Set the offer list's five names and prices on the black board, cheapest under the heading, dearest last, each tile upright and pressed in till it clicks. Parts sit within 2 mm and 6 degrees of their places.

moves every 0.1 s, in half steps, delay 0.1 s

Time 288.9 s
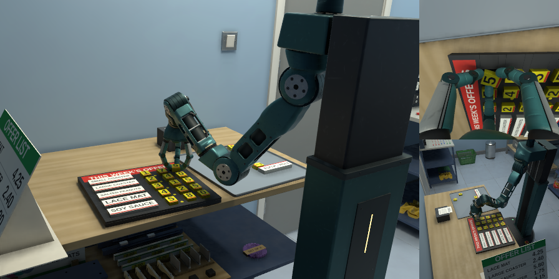C519 R481640587499600500497500400028t500480651i520512651m479512652e525621540

Ri489497496m511497496
Ri489497496m511497496
R500500500500496500500i489497496m511497496
R497500501502482501500i489497496m512497496
R497500503504468501500i489497496m512497496
R496498505504462501500i489497496m512497496
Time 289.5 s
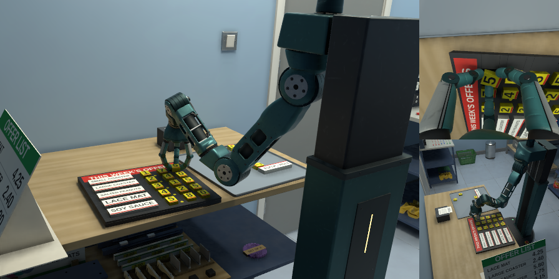C519 R480640588499600501510502400028t500480651i520512651m479512652e526622540

R497500503504462501500i489497496m512497496
R497502501502476501500i489497496m512497495
Ri489497496m512497495
R500502500i489497496m512497495
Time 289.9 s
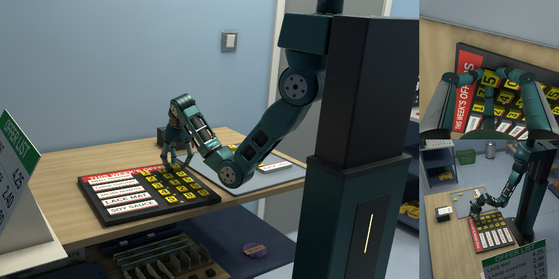C519 R480640588498600503528503404028t500480651i520512651m480512652e528623539

R500502500i489497496m512497496
Ri489497496m512497496
Ri489497496m512497496
Ri489497495m512497495
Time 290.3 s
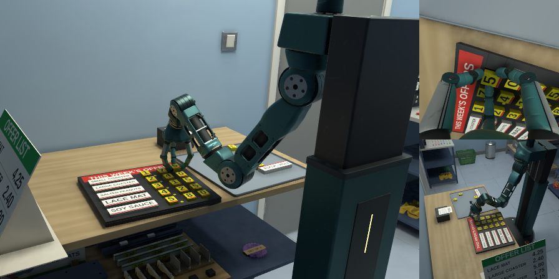C519 R480640588498600503527503404028t500480651i520512651m480512652e528623539

Rt500501499i489497495m512497495
Ri489497496m512497495
R500502500500498500500i489497496m512497495
R499504502498496499500i489497496m512498496
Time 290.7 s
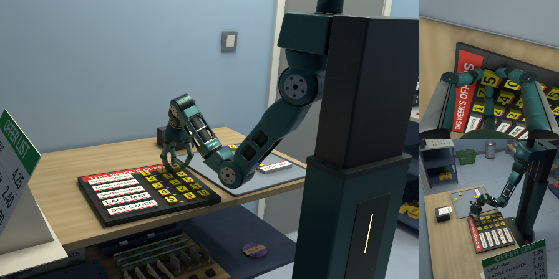C519 R480640588498600503528503404028t500480651i520512651m480512652e528623539

R499506502i489497496m511498496
R498506499i489497496m511498496
R499506497i489497496m512498496
R501504498i489497496m512498496
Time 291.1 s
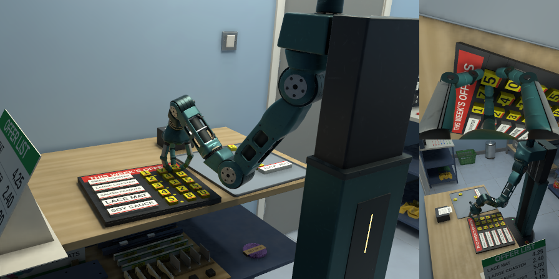C519 R480642588498600502529502404028t500480651i520512651m480512652e529623539

Ri489497496m512498496
Ri489497496m512498496
Ri489497496m512498496
Ri488497496m512498496
Rt500501500i491498497m509498497
R500502500i497499499m503499499
R500504500t500499500i501500500m499500500
